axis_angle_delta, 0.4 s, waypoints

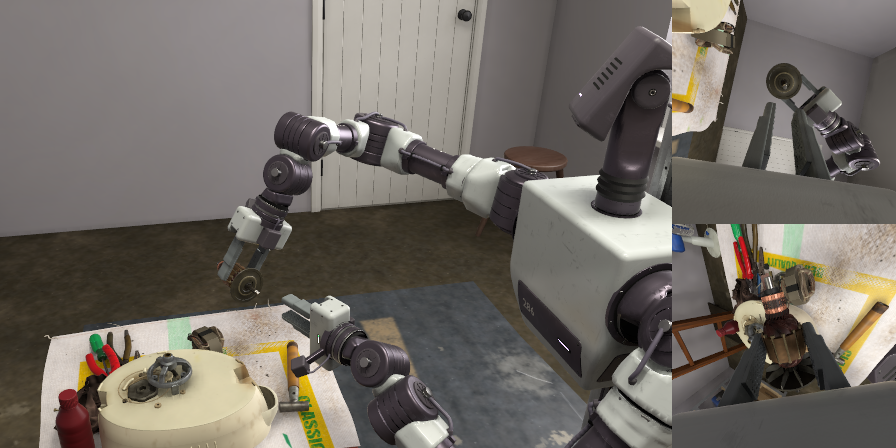R 581 -335 209, 49 9 -87, -79 -37 -48, 46. L 503 -213 217, 50 -87 0, 0 0 100, 22. Camera 657 718 828, -23 -87 -43, -97 24 2

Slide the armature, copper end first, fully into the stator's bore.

right position: -1.5 1.8 0.4; rotation: -0.12 -0.07 0.99 4.9; gripper: 3.7
left position: 0.0 0.0 -0.1; rotation: 0.46 0.77 0.43 0.1
